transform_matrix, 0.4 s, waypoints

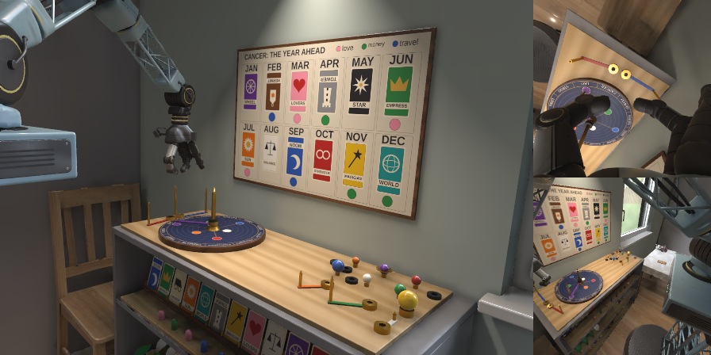R 787 319 1066, 0 0 -100, 94 33 0, 35, tips 0 -30 157, 30 125 157, 0 28 160, -30 124 157. Camera -181 -782 1301, 80 58 -16, 59 -80 5
matrix: -0.331 0.944 -0.005 0.787 0.944 0.331 -0.002 0.319 0.000 -0.005 -1.000 1.066; gripper: 0.035; thumb: 0.000 -0.030 0.157; index: 0.030 0.125 0.157; middle: 0.000 0.028 0.160; ring: -0.030 0.124 0.157

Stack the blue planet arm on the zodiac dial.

matrix: -0.706 0.708 -0.005 0.791 0.708 0.706 -0.001 0.320 0.003 -0.004 -1.000 1.033; thumb: 0.000 -0.030 0.158; middle: 0.000 0.029 0.160
